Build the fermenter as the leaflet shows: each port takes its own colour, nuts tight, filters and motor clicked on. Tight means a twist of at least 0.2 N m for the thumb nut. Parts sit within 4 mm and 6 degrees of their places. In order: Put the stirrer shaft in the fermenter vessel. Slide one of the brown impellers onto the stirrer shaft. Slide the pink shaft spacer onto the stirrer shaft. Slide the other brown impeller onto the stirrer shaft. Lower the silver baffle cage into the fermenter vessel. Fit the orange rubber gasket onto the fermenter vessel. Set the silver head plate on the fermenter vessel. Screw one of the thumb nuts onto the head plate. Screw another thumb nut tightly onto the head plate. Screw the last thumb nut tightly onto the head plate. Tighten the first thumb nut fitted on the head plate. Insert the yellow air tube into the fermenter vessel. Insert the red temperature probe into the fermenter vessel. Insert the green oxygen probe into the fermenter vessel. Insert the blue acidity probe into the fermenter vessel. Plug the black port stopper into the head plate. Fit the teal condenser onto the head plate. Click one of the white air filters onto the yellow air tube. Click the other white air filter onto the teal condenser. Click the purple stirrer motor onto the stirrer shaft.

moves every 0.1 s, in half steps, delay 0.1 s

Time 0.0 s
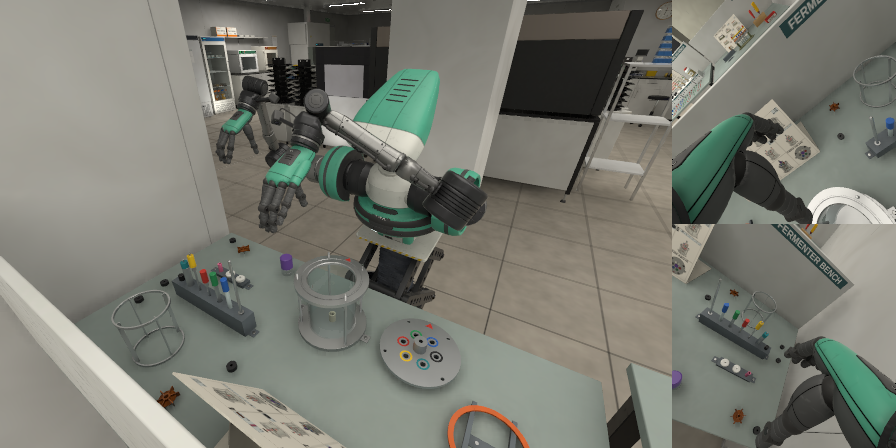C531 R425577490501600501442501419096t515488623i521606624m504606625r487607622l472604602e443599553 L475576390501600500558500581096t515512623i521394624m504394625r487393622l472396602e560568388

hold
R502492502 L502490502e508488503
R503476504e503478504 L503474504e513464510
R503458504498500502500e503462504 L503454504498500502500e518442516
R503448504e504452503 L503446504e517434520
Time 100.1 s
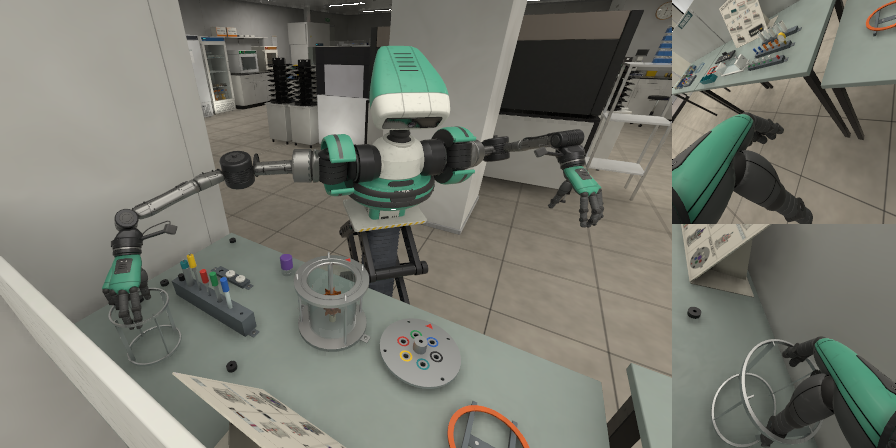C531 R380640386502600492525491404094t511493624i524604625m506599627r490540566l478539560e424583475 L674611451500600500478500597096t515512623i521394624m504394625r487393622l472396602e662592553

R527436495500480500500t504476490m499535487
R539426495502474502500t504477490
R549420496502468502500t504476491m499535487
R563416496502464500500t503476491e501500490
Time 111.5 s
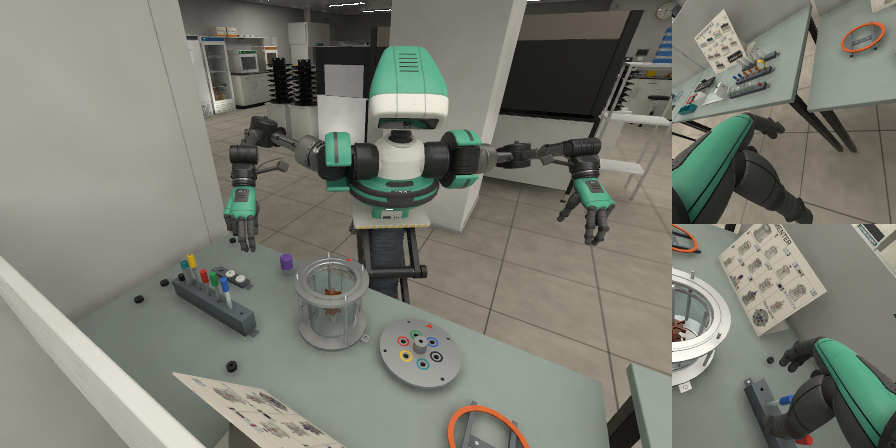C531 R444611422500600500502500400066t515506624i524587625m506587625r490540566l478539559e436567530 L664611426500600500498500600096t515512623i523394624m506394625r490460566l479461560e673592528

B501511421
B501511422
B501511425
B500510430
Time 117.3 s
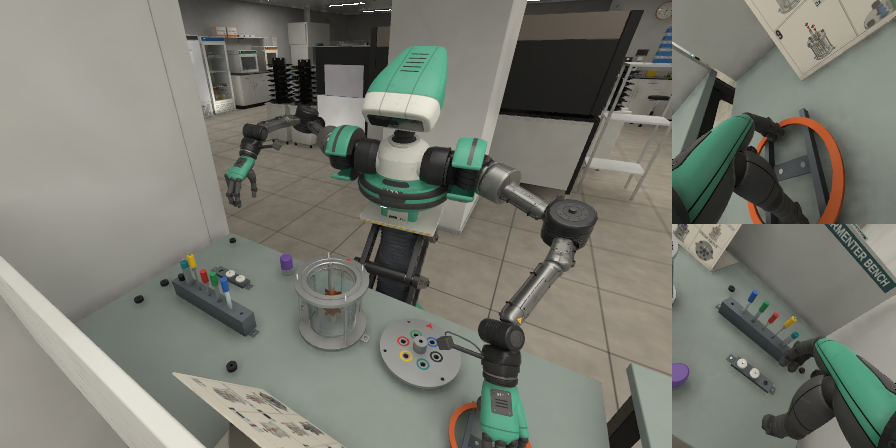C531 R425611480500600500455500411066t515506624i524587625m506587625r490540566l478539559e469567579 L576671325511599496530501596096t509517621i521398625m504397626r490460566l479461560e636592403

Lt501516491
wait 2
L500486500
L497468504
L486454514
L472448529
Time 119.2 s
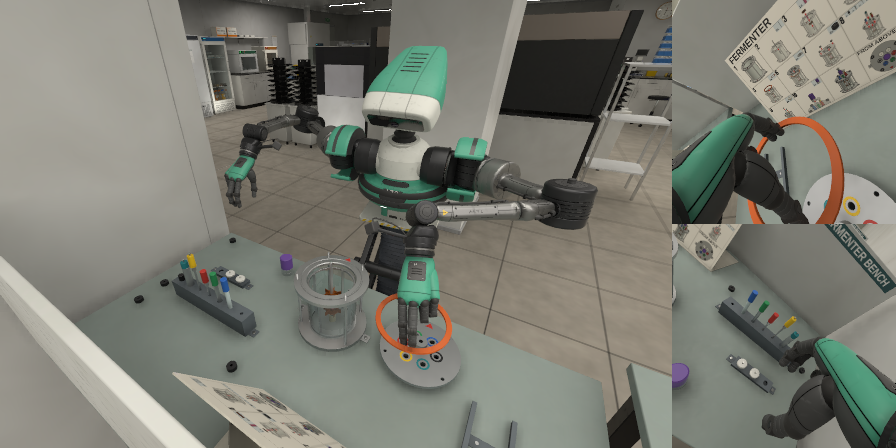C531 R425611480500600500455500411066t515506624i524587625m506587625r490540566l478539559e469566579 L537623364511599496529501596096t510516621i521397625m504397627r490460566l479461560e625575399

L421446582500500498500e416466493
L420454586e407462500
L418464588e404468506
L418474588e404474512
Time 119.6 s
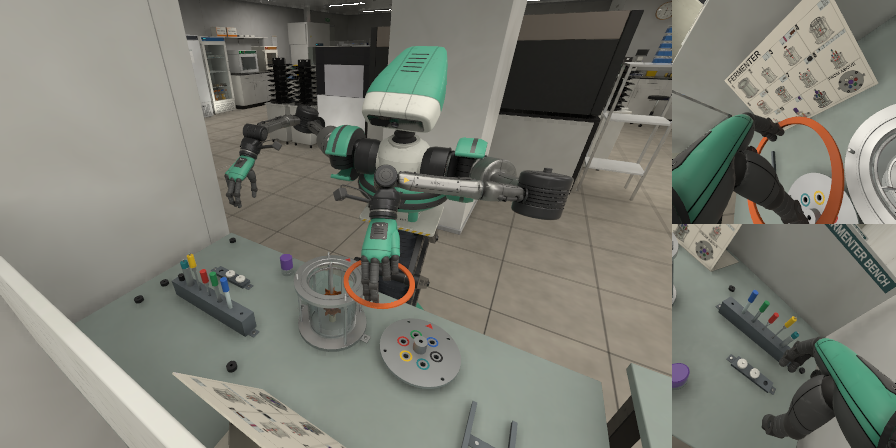C531 R425611480500600500455500411066t515506624i524587625m506587625r490540566l478539559e469567579 L521612381512599496529500596096t510516621i521397625m504397627r490460566l479461560e607568397

L420490586
L427498579
L443508563
L462518545
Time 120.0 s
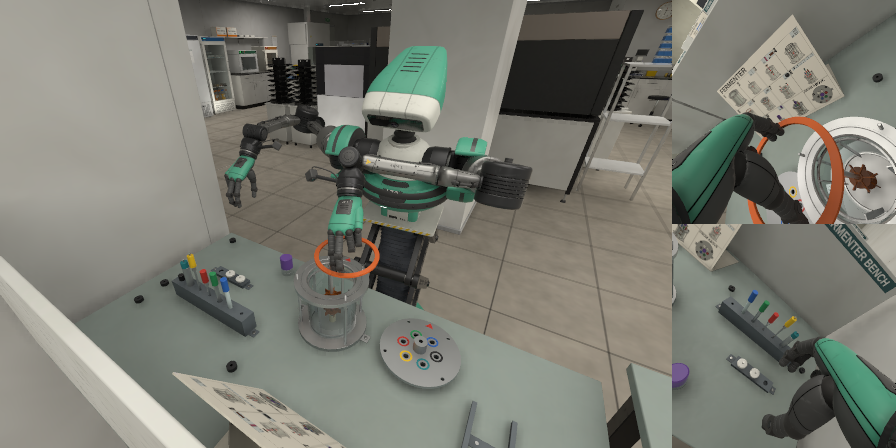C531 R425611480500600500455500411066t515506624i524587625m506587625r490540566l478539559e468566579 L504608399512599496529500596096t510516621i521397625m504397627r490460566l479461560e587564400

L481534524
L493548507
L500554500e499520496
L500550500e501516496
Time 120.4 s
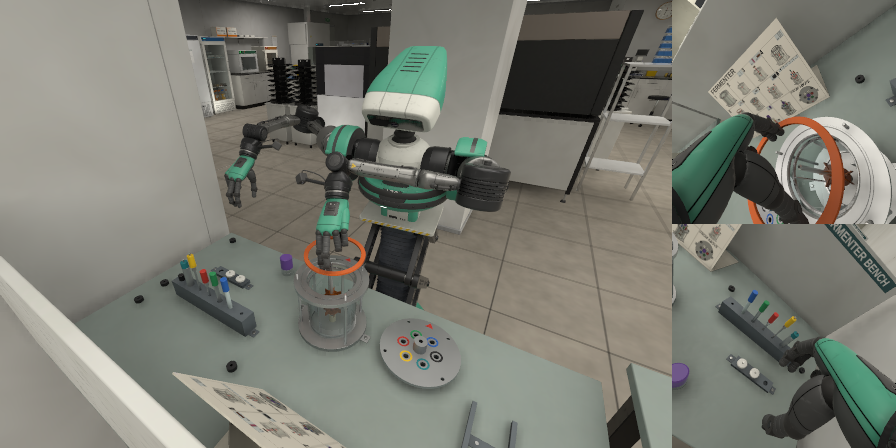C531 R425611480500600500455500411066t515506624i524587625m506587625r490540566l478539559e469566579 L498615405512599496529500596096t510516621i521397625m504397627r490460566l479461560e580567402

L500528500
L500510500
hold
hold
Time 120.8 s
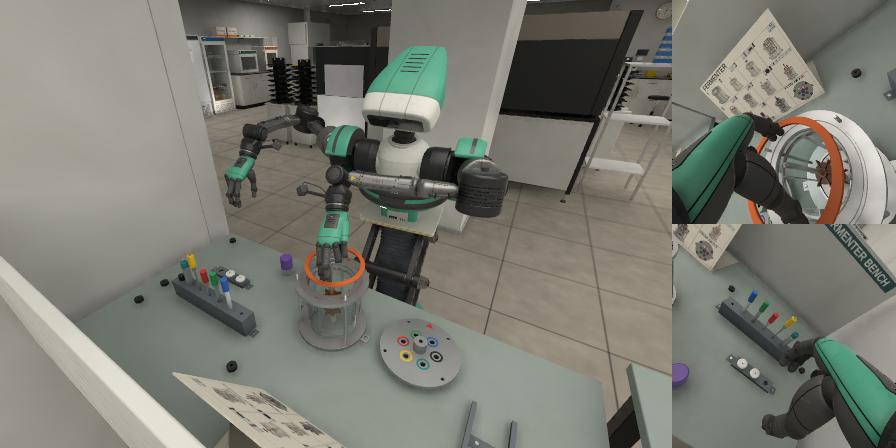C531 R425611480500600500455500411066t515506624i524587625m506587625r490540566l478539559e469567579 L498622405512599496529500596096t510516621i521397625m504397627r490460566l479461560e580570401

L496512499498500502500
L492524501496500503500
L492528503494500503500
L492526501494500501500
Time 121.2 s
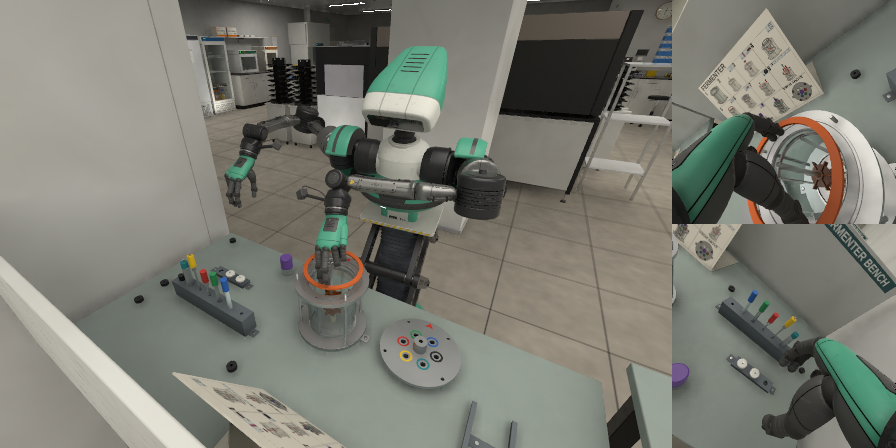C531 R425611480500600500455500411066t515506624i524587625m506587625r490540566l478539559e469567579 L497625405510599494529502596096t510516621i521397625m504397627r490460566l479461560e579571401

L494524501
L498522500
L502518500
L502516500
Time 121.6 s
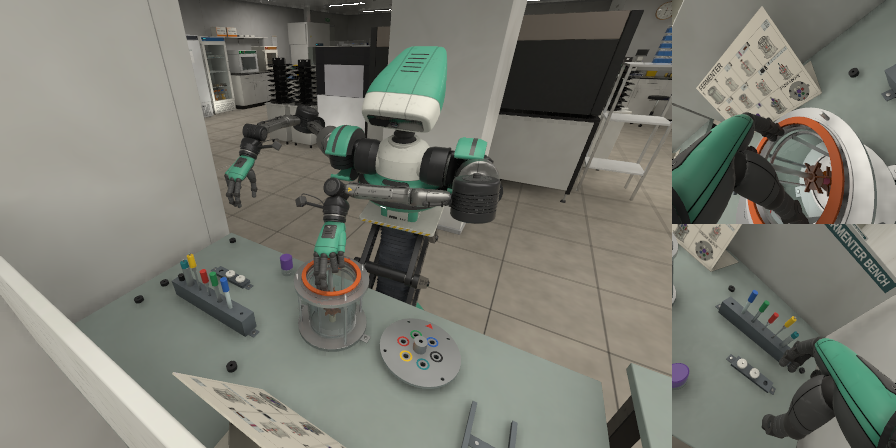C531 R425611480500600500455500411066t515506624i524587625m506587625r490540566l478539559e469567579 L496631405510599492529504596096t510516621i521397625m504397627r490460566l479461560e577573402

hold
Lt503510496i501494498m501488497
Lt505511496i502493498m501485497
Lt506512495i502491497
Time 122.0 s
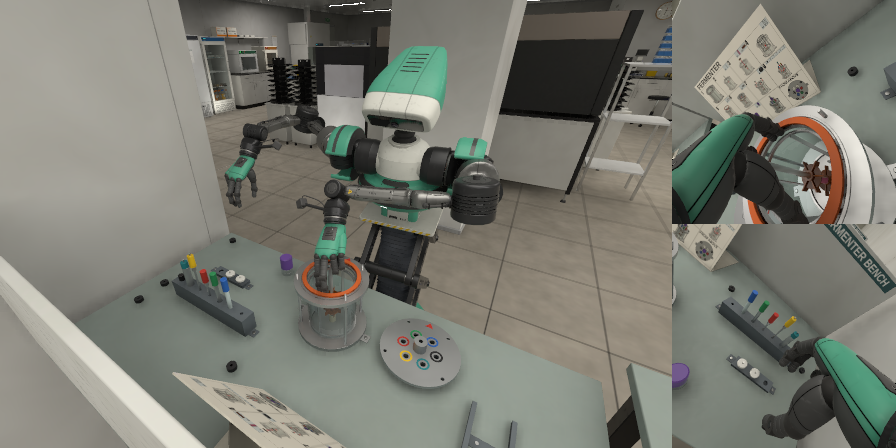C531 R425611480500600500455500411066t515506624i524587625m506587625r490540566l478539559e469567579 L496631405510599492529504596096t509517621i521398625m504397627r490460566l479461560e577574402

L500506498t506493503i502504500m502500498
Lt505488503i502510500m501506498
Lt505485503i501510500m501509499
Lt504483504i501506499m500505500
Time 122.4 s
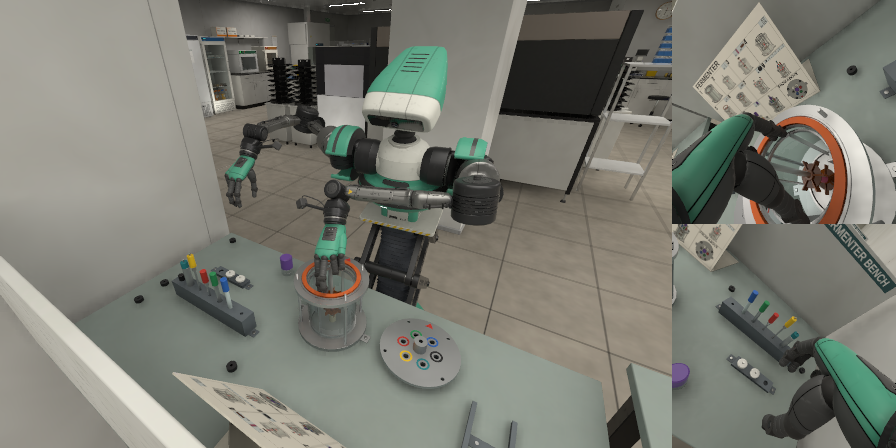C531 R425611480500600500455500411066t515506624i524587625m506587625r490540566l478539559e469567579 L496632405510599493529503595095t512513622i523405627m506400625r490460566l479461560e578575402

Li500500499m500505500
Lt500499501i500501500m500503500
L500494500t500487501i499509501m500511500r500499498l500500498
L500478500t500502499i500501500m500502500r499500500l501500500
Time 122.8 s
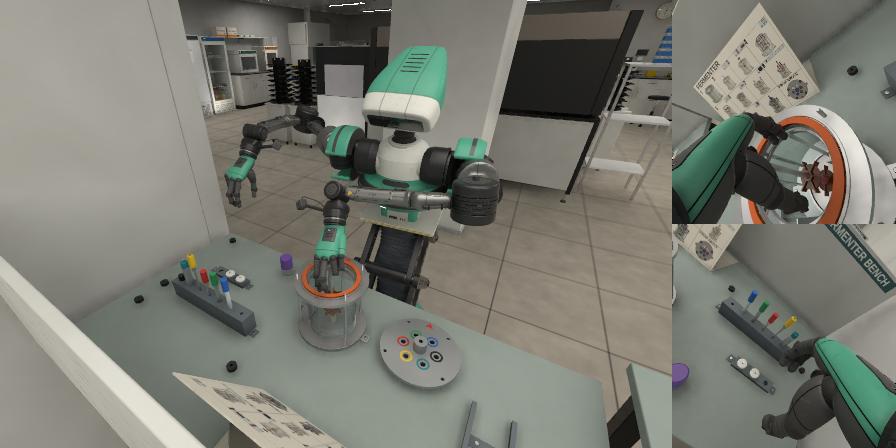C531 R425611480500600500455500411066t515506624i524587625m506587625r490540566l478539559e469567579 L496632405510599492529504596078t515500626i523408625m506406625r490460566l479461560e577575402

L500460500t500504498e504476503
L500452500t500508498i501495499r500500501l500500501
L502456502t500501499
L502474502t500495500i500503500m500504500
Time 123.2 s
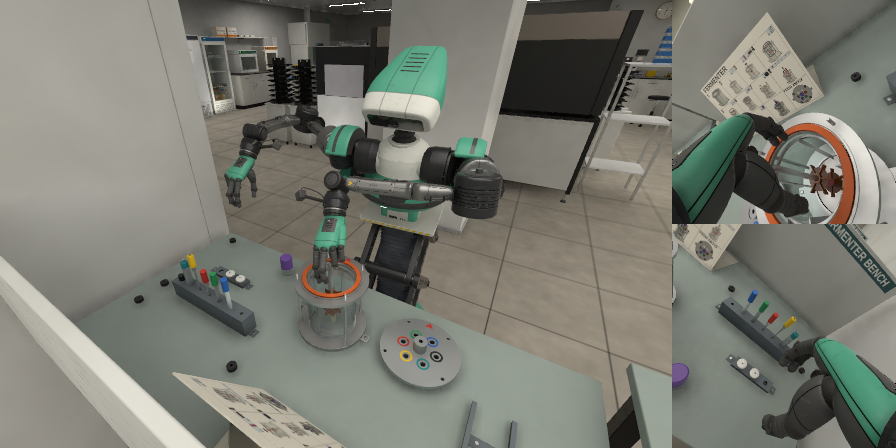C531 R425611480500600500455500411066t515506624i524587625m506587625r490540566l478539559e469566579 L496624405510599492529505595077t515501625i524408625m506408625r490460566l479461560e578571402

L500490500t501483501i499509501m500509500r500500497l500500498
Lt500501500i499500500m500499500r499500500l501500500
Lt500504499i500496500r500500501
L500496500t500504499i501501500m500503500l500500501
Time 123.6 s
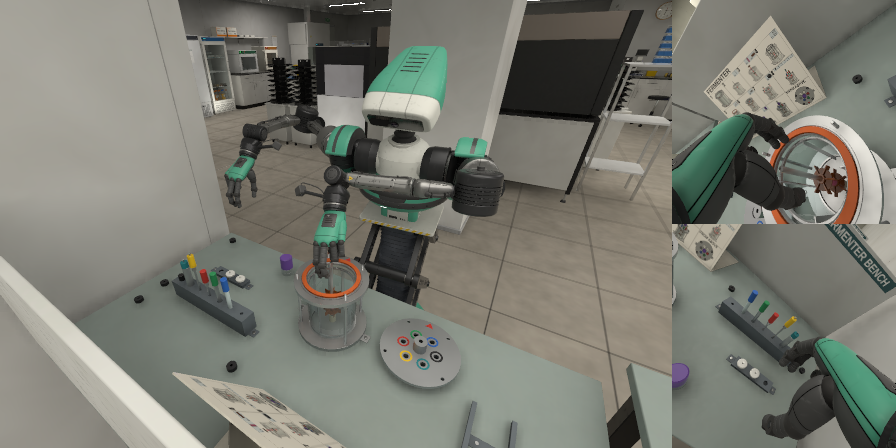C531 R425611480500600500455500411066t515506624i524587625m506587625r490540566l478539559e469566579 L496622405510599492529504596066t515493625i523412626m506412625r490460565l479461559e578570402

L502480500t500494499i501506500m500505500
L504464501t500490500i500510500
L516462498502502500500t500496500i500503500m500505500
L537470493502506502500i500499500m500501500
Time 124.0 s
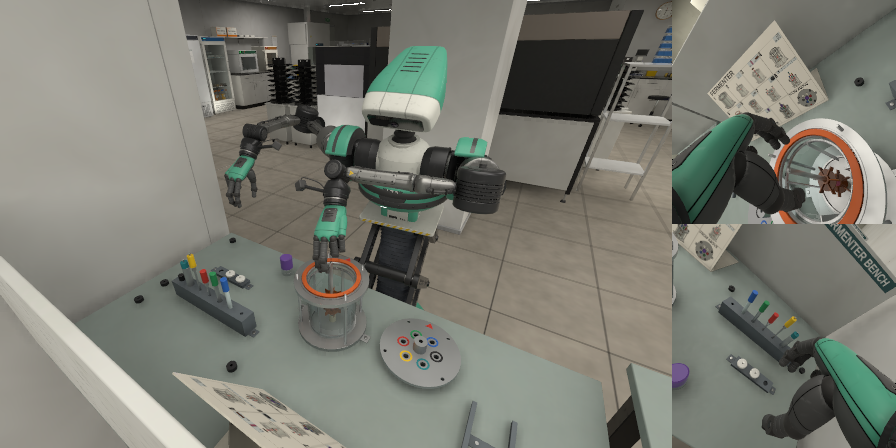C531 R425611480500600500455500411066t515506624i524587625m506587625r490540566l478539559e469566579 L496617405510599492529505595058t515489624i524418626m506415625r490460566l478461560e578568402

L565482480504510503500t500494500i500502500m500504500r500500499l501500499e580492478
L587494469506512503500t500499500i500502500r499500500l501500500e608500476
L602512457505512505500t500496500m500503500e628516481
L609528450505512505500t501488498i499507499m500508498r500500498l500500498e640530490
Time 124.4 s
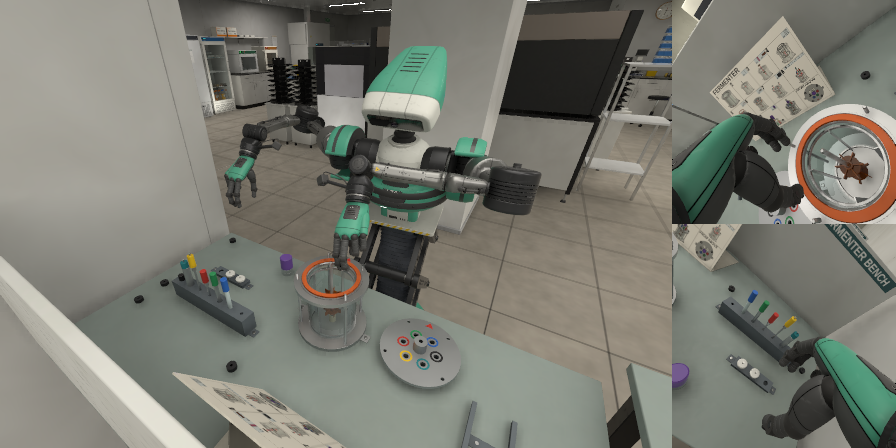C531 R425611480500600500455500411066t515506624i524587625m506587625r490540566l478539559e468567579 L511614400507600494536503593053t515487625i524419626m506419625r490460566l479461559e594567398

L608546448506512503500t500500499i500501500m501500500r501500500l500500501e645538503
L602558449504512503500t500503500i500499500m500498500l500500501e637540518
L596568448504510503500t499507501m500496501r500500501l500500501e623540530
L589574449504510503500
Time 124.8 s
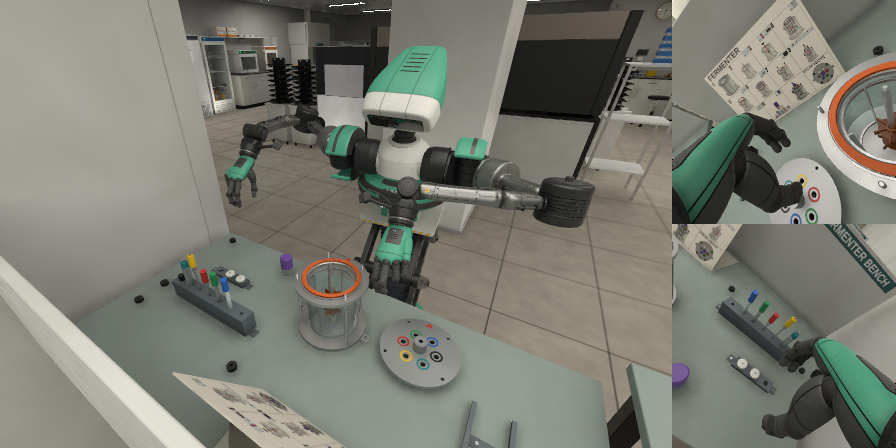C531 R425611480500600500455500411066t515506624i524587625m506587625r490540566l478539559e469567579 L533625390504600497545501590050t515485624i524420626m506420625r491460566l479461560e624574399

L585582455503510504500
L576582458503508504500
L563574466502506502500
L546562476502506502500
